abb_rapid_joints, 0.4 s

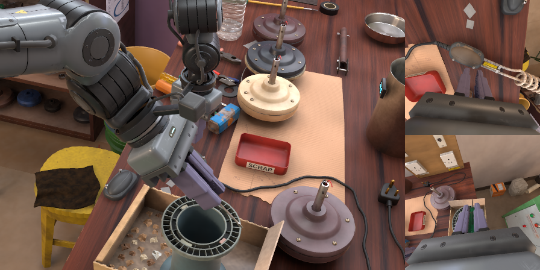R joints 109 53 -113 116 -55 -33 -33, 593 -258 267, 71 -2 -71, -2 -100 0, 13. L joints 98 11 -129 87 -53 10 -126, 500 86 59, 0 0 -100, -93 38 0, 16. Torso joints 488. Camera 642 -720 782, -11 74 -66, 97 23 9
T_ROB_R: MoveAbsJ [108.8,53.4,-113.4,116.0,-54.7,-32.9,-33.4], vmax, fine, tool0;
T_ROB_R: g_MoveTo 12.6;
T_ROB_L: MoveAbsJ [97.8,11.3,-128.9,87.0,-52.9,9.5,-125.9], vmax, fine, tool0;
T_ROB_L: g_MoveTo 16.2;
Set_torso [488.4];

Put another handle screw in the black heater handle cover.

T_ROB_R: g_MoveTo 0.3;
T_ROB_L: MoveAbsJ [96.2,10.7,-129.4,85.8,-52.1,8.8,-126.2], vmax, fine, tool0;
